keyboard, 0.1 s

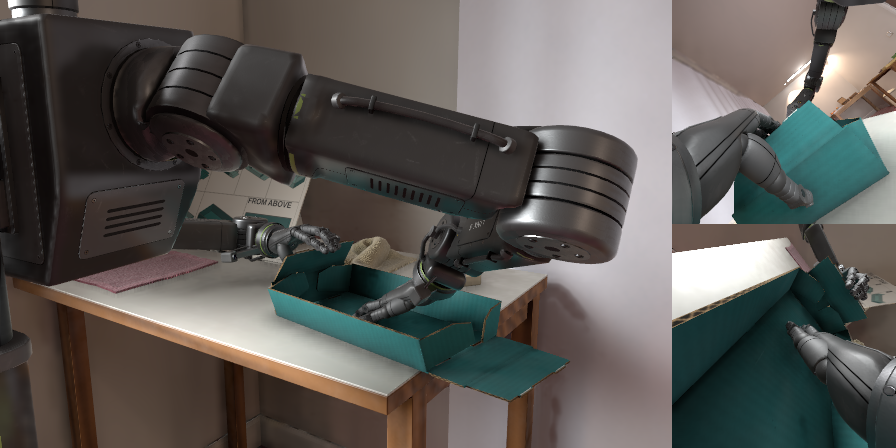R 93 356 835, 4 99 10, -67 -5 74, 26, tips 46 87 62, 23 123 77, 4 129 85, -15 122 82, -33 103 71. L -39 274 970, 57 58 -58, -41 81 42, 81, tips 13 9 103, 18 -88 105, 3 -88 105, -10 -88 102, -23 -86 86. Base. Camera 1082, 0 20 98, 100 1 0

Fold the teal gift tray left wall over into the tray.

R> x15 index 0 -1 1 L> r1 w1 x15 thumb 0 -2 2 index 0 3 0 middle 0 2 0 ring 0 2 0 little 0 1 1
